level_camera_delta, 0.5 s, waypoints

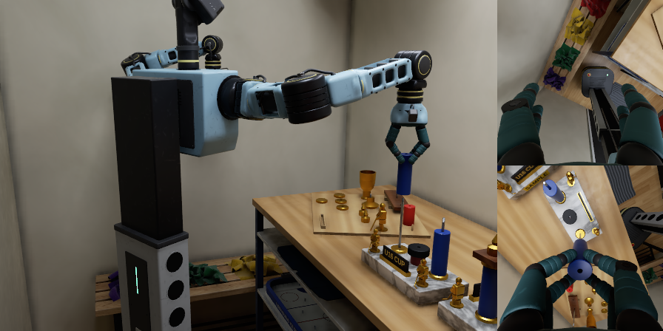R 382 251 1121, 1 100 0, -98 1 20, 7, tips 19 -12 130, 19 12 129, -19 11 130, -19 -11 130. L -132 192 1774, 0 100 0, 73 0 -68, 112, tips 19 66 131, 19 -66 131, -19 -66 131, -19 66 131. Base. Camera 534, 0 23 97, 100 1 0

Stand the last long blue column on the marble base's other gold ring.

R500516500501500500493t500506497i500490496m500488495r500513494 L500500500500500500500 B500500500
